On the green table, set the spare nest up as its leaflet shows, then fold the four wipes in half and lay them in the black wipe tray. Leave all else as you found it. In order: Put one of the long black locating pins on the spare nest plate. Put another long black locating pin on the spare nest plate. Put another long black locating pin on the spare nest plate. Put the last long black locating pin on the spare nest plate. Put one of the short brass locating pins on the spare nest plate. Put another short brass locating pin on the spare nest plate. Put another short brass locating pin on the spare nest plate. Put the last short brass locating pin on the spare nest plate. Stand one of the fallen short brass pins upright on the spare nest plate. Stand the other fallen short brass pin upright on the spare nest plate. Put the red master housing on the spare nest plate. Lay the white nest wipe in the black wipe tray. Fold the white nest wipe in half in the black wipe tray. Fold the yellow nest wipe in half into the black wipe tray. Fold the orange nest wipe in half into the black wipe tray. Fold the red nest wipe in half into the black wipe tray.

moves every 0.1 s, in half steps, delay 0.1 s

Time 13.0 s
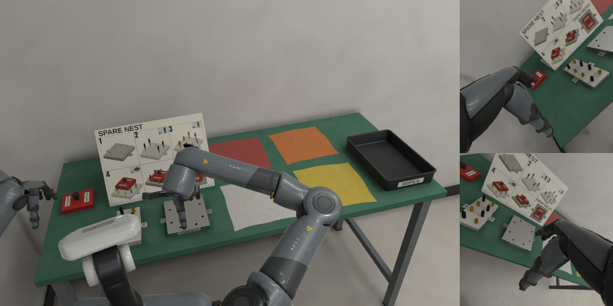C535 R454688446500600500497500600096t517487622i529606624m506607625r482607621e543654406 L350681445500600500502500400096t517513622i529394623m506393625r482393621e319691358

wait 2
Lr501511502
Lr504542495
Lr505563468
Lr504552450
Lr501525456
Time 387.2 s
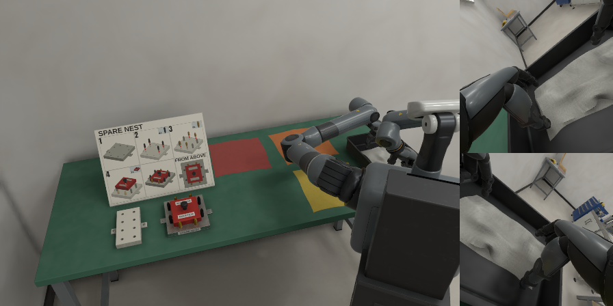C535 R654728533502600500597499523064t517492623i529602625m506544575r487540567e689637479 L649728580501600500403501477050t517499623i528409625m506456575r487460567e549695530

R503472501501500502500t500513500i499488500 L497472499t500487500i499512500
R504462500t500513500i499488500 L495460498t501497500i500504500
R507454501t500507500i499488500 L495452498501500502500t501491500i500509500m500500498r500500498
R511448500500498500500t500507500i499488500 L492448497499498503500t500499500i500503500m500499500r500501500
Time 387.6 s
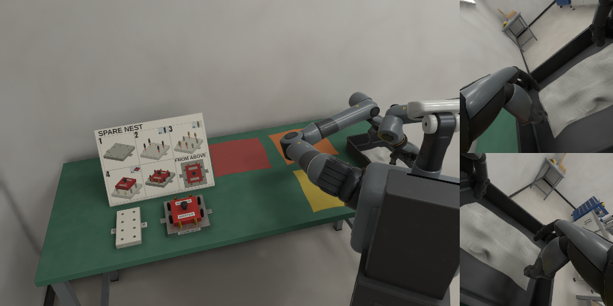C535 R655719533501600500597499523036t517512624i527584625m506544575r487540567e691633476 L648720580501600500403501477031t517486623i526421625m506456575r487460566e548691531

R516450497498494501500t500503500i500499500 L492450497498494501500t500499500m500500501r500500501
R527466497498484501500t500510499i499495500m500500498r500500498 L494466492500484500500t500499500i500504500m500500501r500500501
R536484498500476500500t500501500m500500501r500501500 L494482485500474500500t500499500i500499500
R542494497500472500500t500498500i500497500m500500501r500501500 L493492483500470500500i500499500e478490494
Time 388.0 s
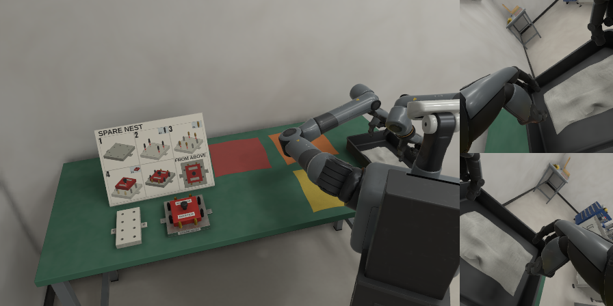C535 R660712533500600500595500531027t517518623i526579625m506544574r487540566e696630471 L646712578501600500405501468026t517484623i526426625m506456575r487460567e547688531

R542496497500470500500t500506499i499490498m500500499r500500499 L494496481500470500500
R542496497500470500500t500499500i500499500m500500501r500499500 L496496480500470500500
R543496499500470500500t500499500m500500501 L495496478500470500500
R542496502500470500500m500500501r500500501 L494496476500470500500
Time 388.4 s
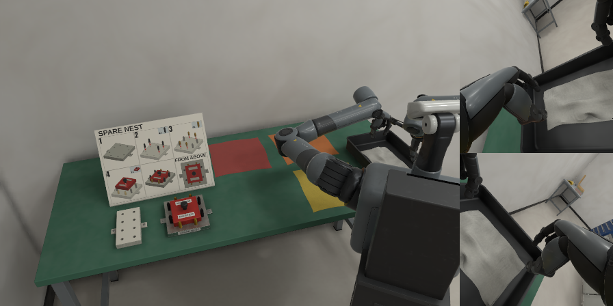C535 R670711532500600500584500555025t517518623i526574625m506544575r487540566e708628461 L645711573501600500417501445027t517483623i526424625m506456575r487460567e542687529

R541496504500470500500 L496494476500470500500
R541496504500470500500 L498494475501470502500
R539496505500470500500 L499496472501470502500
R540496507500470500500 L500494470500470500500
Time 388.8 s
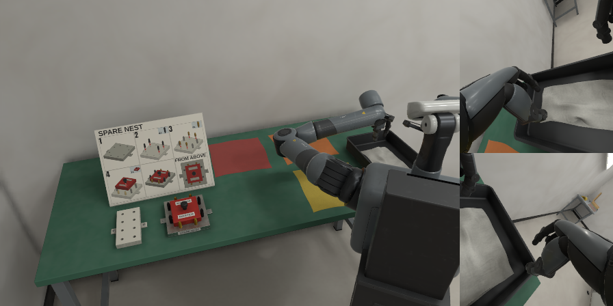C535 R679710533500600500569500572027t517516623i526576625m506544575r487540567e718630452 L644710568500600501431501427027t517483623i526424625m506456575r487460567e541687529

R538496508500470500500e531508461 L500494470500470500500
R534496509500472500500 L501496471498472501500
R530496509500474500500 L502496473498474501500
R525498509500476500500 L502496475500478500500
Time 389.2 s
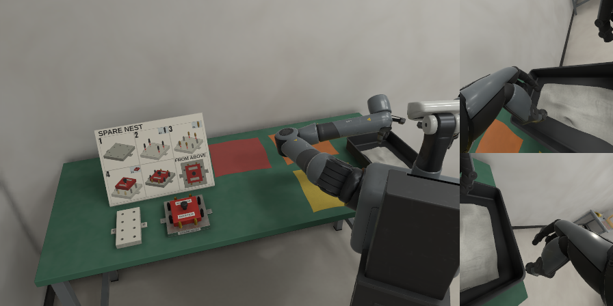C535 R686709535500600500554500584027t517516623i526576625m506544575r487540567e722632446 L644709562500600500447500415027t517483623i526424625m506456575r487460567e543687530

R521498509501480502500 L504498479500480500500
R516498506501486502500 L503498481500484500500
R513498505502488499500 L501498487500488500500
R509498505500492500500 L501498491500492500500
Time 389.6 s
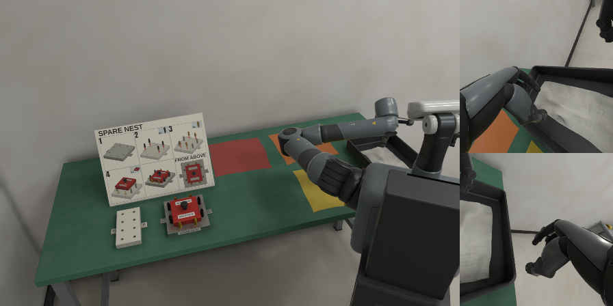C535 R690709537500600500541500591027t517516623i526576625m506544575r487540567e726635442 L644709558501600500459501409027t517483623i526424625m506456575r487460567e546688531

R505500502500496500500 L501498493e501492502
R503500501500498500500
hold
hold
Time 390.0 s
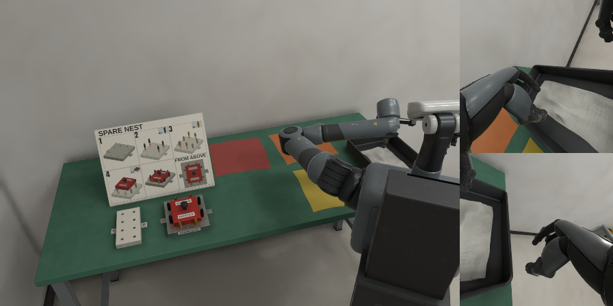C535 R691709537500600500538500592027t517516623i526576625m506544575r487540567e727636441 L645708556501600500461501408027t517483623i526424625m506456575r487460567e547687531

hold
L500500500500498500500 B499500503
B494500513
B488500528
R495498498 L495498498500500500500 B482499543
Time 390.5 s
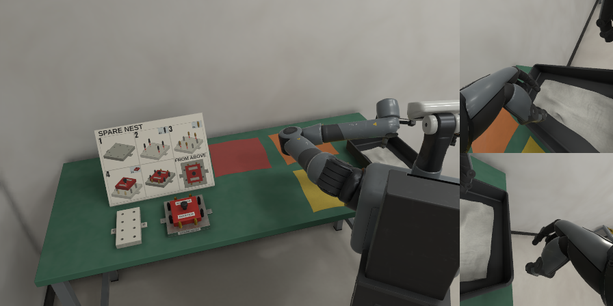C535 R689709538500600500536500593027t517516623i526576625m506544575r487540567e726636443 L641709556500600500464500407027t517483623i526424625m506456575r487460567e542687527

R492496497 B477499555
L493498499 B473498563
R497498499 B470498568
B468498572
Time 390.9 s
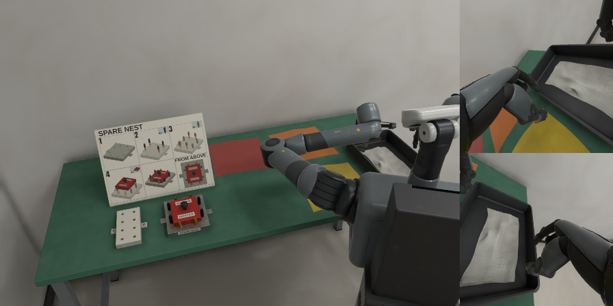C535 R663709539500600500520500598027t517516623i526576625m506544575r487540567e715635453 L613709549500600500481500402027t517483623i526424625m506456575r487460567e519687501

B467498572
B469498571
B471498566
B474498557
